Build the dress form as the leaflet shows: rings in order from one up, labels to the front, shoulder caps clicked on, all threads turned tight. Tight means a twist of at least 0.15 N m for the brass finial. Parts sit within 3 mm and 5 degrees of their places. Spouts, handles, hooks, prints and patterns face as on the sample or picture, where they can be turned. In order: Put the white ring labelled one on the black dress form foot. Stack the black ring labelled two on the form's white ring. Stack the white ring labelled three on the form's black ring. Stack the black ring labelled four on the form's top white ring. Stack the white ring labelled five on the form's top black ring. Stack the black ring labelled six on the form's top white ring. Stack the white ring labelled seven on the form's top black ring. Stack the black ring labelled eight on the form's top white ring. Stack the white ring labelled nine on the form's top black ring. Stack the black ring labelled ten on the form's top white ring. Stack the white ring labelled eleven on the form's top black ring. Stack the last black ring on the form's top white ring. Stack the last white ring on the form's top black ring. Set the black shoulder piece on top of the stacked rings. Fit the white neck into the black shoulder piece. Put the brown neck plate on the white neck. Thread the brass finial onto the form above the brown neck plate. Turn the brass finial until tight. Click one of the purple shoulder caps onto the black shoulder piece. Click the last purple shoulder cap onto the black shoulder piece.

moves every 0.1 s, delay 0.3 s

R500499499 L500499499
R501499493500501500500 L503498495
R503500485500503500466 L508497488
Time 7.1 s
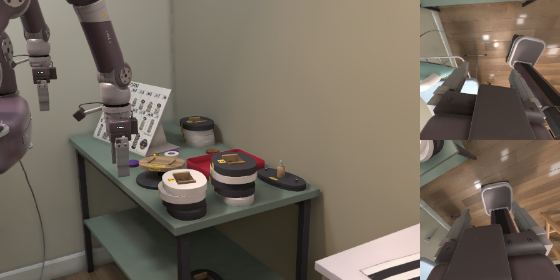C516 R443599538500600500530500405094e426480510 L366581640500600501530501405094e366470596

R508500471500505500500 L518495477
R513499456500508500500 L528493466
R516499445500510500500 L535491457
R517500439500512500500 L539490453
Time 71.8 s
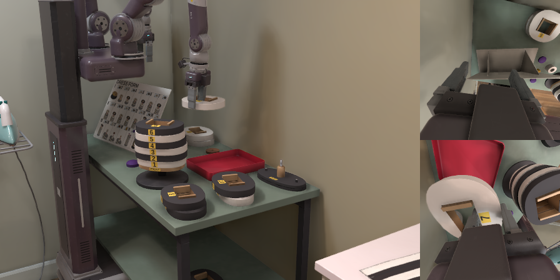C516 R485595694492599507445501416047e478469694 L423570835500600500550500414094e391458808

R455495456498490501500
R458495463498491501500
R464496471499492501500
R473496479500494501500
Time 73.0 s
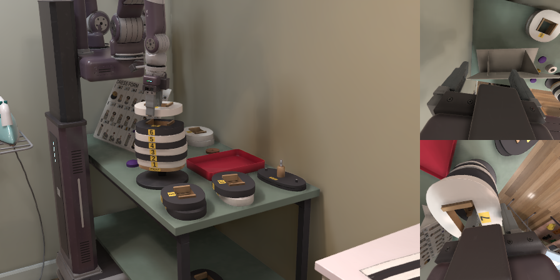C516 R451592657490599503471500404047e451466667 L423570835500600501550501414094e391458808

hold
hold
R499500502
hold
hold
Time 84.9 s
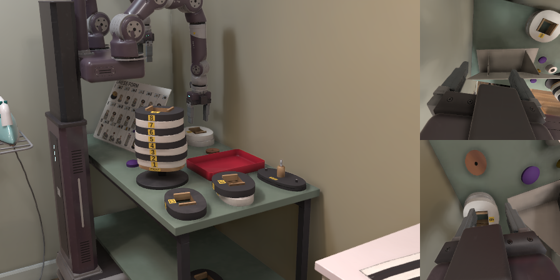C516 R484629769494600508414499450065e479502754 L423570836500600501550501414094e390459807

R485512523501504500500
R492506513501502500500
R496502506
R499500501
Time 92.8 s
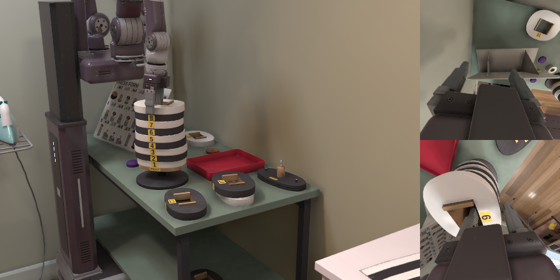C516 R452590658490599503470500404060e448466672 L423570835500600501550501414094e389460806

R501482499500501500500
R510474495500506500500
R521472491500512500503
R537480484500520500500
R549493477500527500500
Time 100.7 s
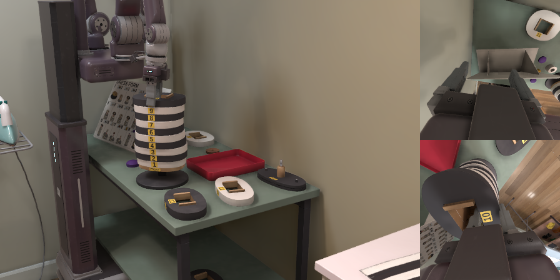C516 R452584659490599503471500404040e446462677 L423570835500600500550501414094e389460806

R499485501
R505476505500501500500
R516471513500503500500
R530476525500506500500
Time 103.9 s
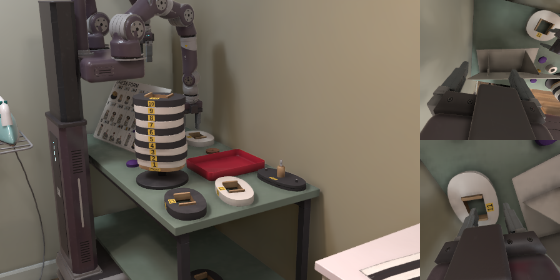C516 R476642785496600509409500458058e469516769 L423570836500600500550501414094e389460806

hold
hold
hold
R500499499
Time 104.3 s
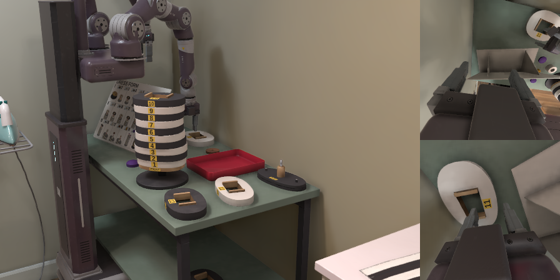C516 R473644789496599509409500459058e467519771 L423570836500600500550500414094e389460806

R500499498
hold
hold
hold
R499506499
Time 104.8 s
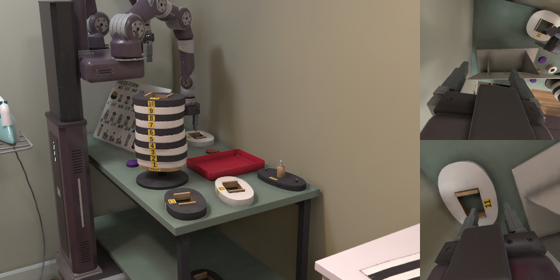C516 R473644788496599509409500459058e467519771 L423570836500600500550500414094e389460806

R499512498
R498519498
R499521499
R500519500
R500513500
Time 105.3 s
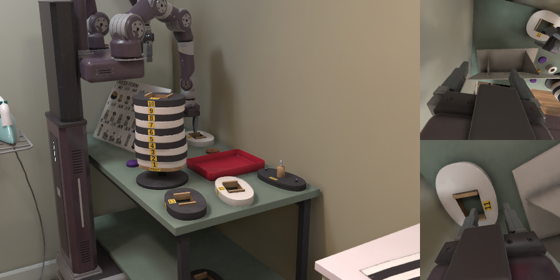C516 R473647788495599509409500459058e467521771 L423570836500600500550500414094e389460806

R500507500
R500502499501500500460
R500500500501500500460
R500499499500500499460
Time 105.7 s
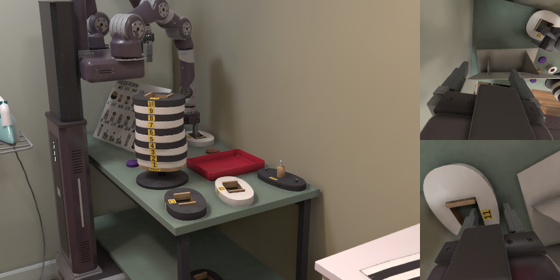C516 R473655788495599509409500459058e467529771 L423570836500600500550500414094e389460806

R499499499500500499490
R499498499500500500490
R500490499500500500490
R502480496
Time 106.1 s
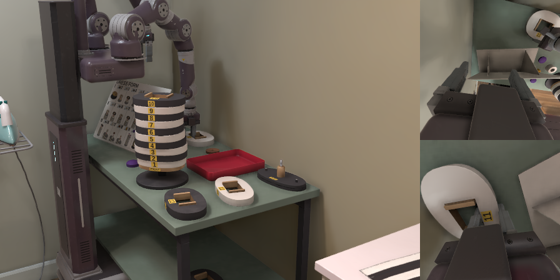C516 R473655788496599510409500459037e467530770 L423570836500600500550500414094e389460806

R508470484500498500500
R515464470500496500500
R520461459500494500500
R522460453499493500500
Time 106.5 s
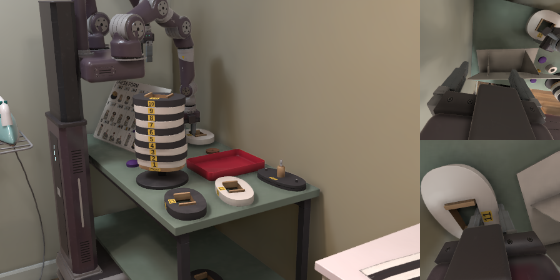C516 R474651788496599510409500459037e467526770 L423570836500600500550500414094e389460806

R521460451499492500500
R519460451499492500500
R516459450499492500500
R514458450499492500500
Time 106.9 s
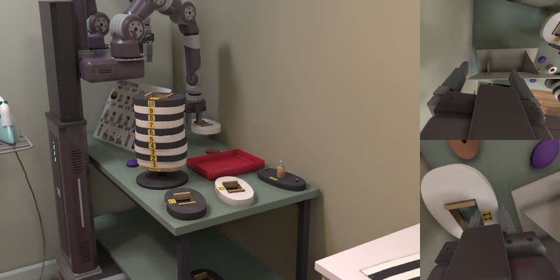C516 R482636773495599510412501452037e474511757 L423570836500600500550500414094e389460806

R511457450499492500500e515458464 Le500501500
R509457451499491500500e511458464 Le500502500
R506457451499491500500e503459463 Le500502500
R503456451498491500500e493460462 Le500501500
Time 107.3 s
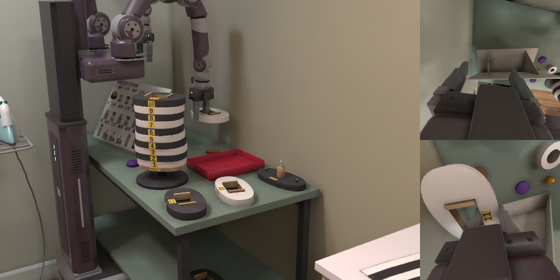C516 R490618753494599510418501442037e480493740 L423570836500600500550500414094e389460806

R500456451498492500500e482463463
R497455451499491501500e474465464
R494454451499491501500e469466468 Le501500501
R491455451499491500500
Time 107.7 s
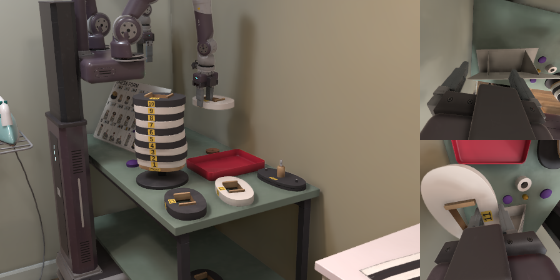C516 R493600733494599509426501432037e480476724 L423570836500600500550500414094e389460806

R487459450498490500500
R482464447498490501500
R475475445499489501500
R470486443499488501500
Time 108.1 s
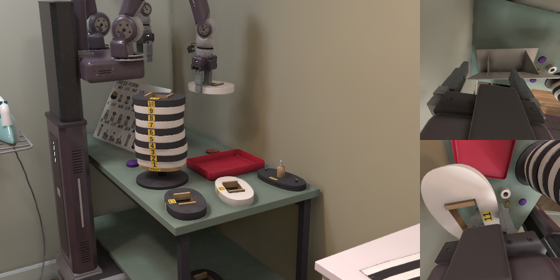C516 R492581713493599508435502424037e467461710 L423570835500600500550500414094e389460806

R464493444498488501500
R459495447498488501500
R455495451499489500500
R453495455499489501500
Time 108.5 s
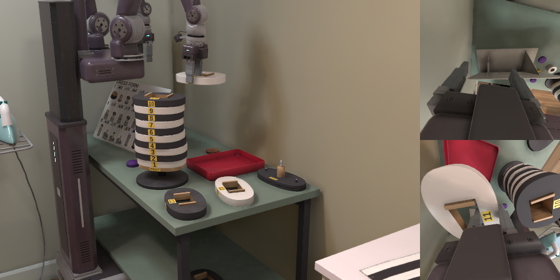C516 R483571690492599507448502414037e454455700 L423570835500600500550500414094e389460806

R455496461498491501500
R461497469498492501500
R471498478499494501500
R480498486
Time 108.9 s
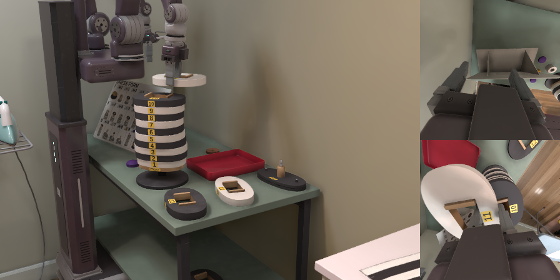C516 R465569669492599505463502407037e444453693 L423570835500600500550500414094e389460806

R490498494500498501500
R496499498500499501500
hold
hold
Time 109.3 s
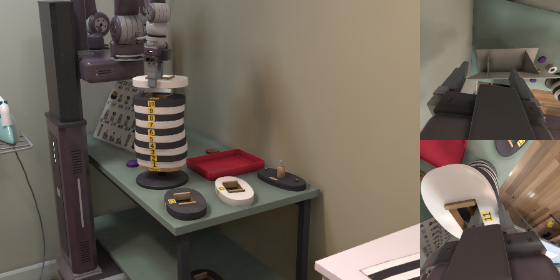C516 R453568659491600504471501404037e439453689 L423570835500600500550501414094e389460806

hold
R500499501
R500499502
hold
R500499502
hold
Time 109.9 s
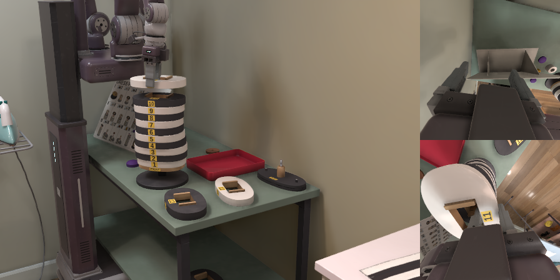C516 R452568658490599503471500404037e438453689 L423570835500600501550501414094e389460806

hold
hold
R500506501
R500513501
R500517500
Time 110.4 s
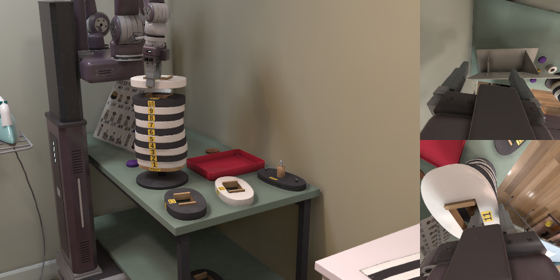C516 R452568659490599503471500404037e438453689 L423570835500600501550501414094e389460806

R500517500
R500515501
R500511501
R499505501
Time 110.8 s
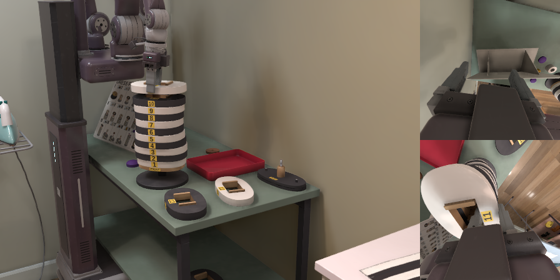C516 R452574659490599504471501404037e441455685 L423570835500600500550501414094e389460806

hold
hold
hold
R500501501500500500518
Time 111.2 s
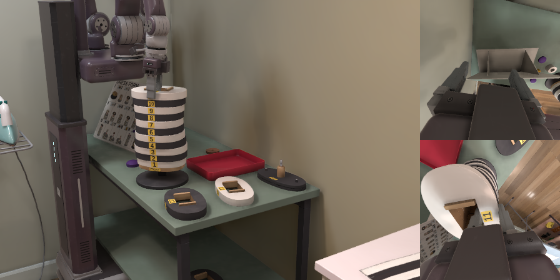C516 R452578659490599503471500404037e443458682 L423570835500600501550501414094e389460806

hold
hold
hold
R500494500
R499486500
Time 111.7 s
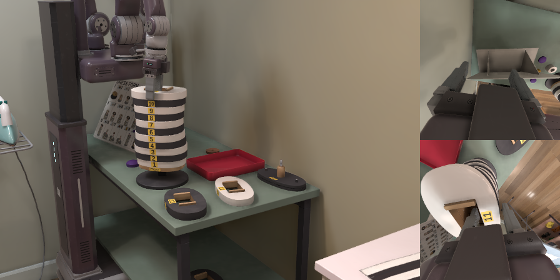C516 R452578659490599504471500404055e443458681 L423570835500600500550501414094e389460806

R501477495500503500500
R504471485500509499500
R509475470499518498500
R515487453498527497500
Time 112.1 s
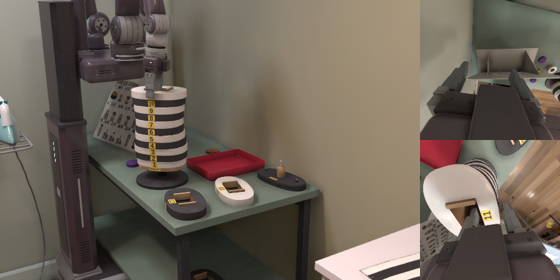C516 R452576659490599503471500404055e442457683 L423570835500600501550501414094e389460806

R517503444498531497500
R517517444498531498500
R515529450498528498500
R513540458497524498500
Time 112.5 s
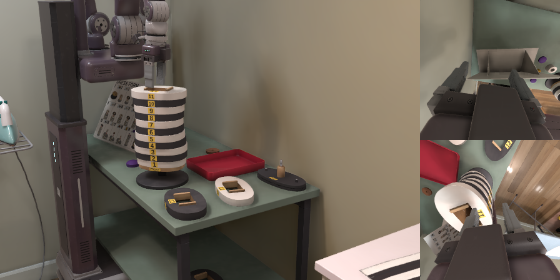C516 R456567647493600504449500414055e440455682 L423570836500600500550500414094e389460806

R511548465497521498500
R509552470497518499500
R507555475497515499500
R506558482497511499500
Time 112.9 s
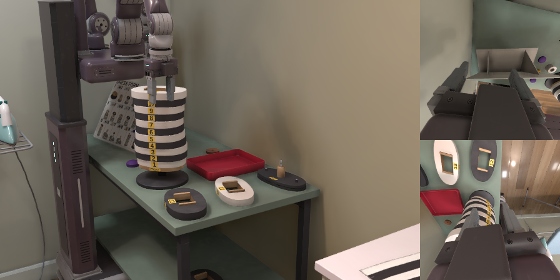C516 R463578626498600504419501441055e445468665 L423570835500600500550500414094e389460806

R504560487498508499500
R503561491498506499500
R503560492498505499500
R503560492498505499500
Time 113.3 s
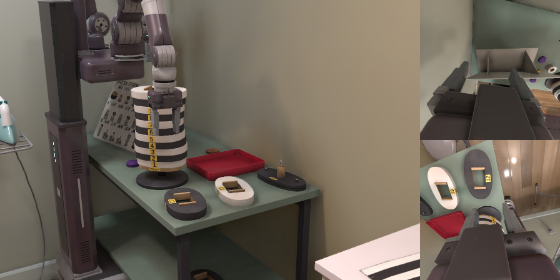C516 R466601615499600503408500460055e450487651 L423570835500600500550500414094e389460806

R502556493498505500500
R501549494498504500500
R501537496498503499500
R501525498499502499500
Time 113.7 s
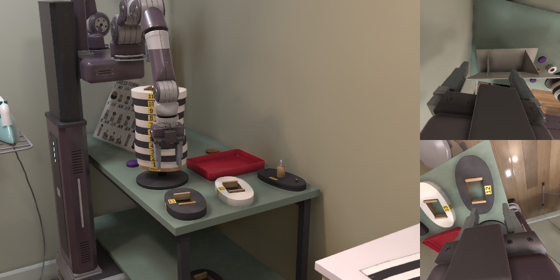C516 R467626610500600502405500468055e453510643 L423570835500600500550500414094e389460806

R501515500
hold
R500501500499500500500
hold
